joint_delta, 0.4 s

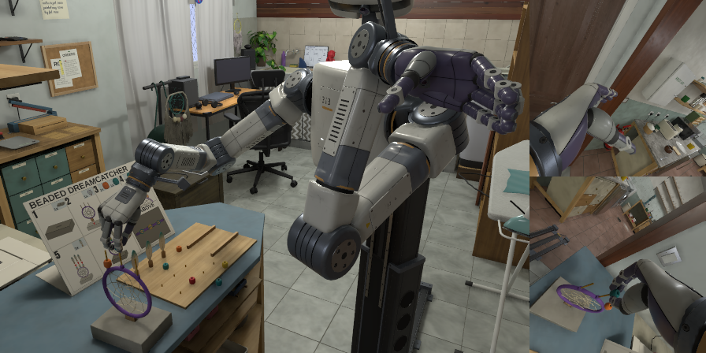R joints 42 32 -39 98 36 -68 -1, 640 -160 1105, 24 -14 -96, 79 61 10, 10, tips 14 32 125, 25 55 126, 6 60 125, -10 42 57, -22 41 51. L joints 61 6 5 139 -70 -106 54, 383 452 1522, 77 56 -30, 55 -83 -13, 96, tips 15 12 123, 21 -106 124, 4 -106 125, -13 -107 122, -28 -104 102. Torso joints 891. Base. Camera 764 723 1620, -47 -79 -39, -86 51 -1

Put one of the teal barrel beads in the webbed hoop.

R471497494479483544495490t501509498i499496499m500496498r500501499l501500500 B500500500
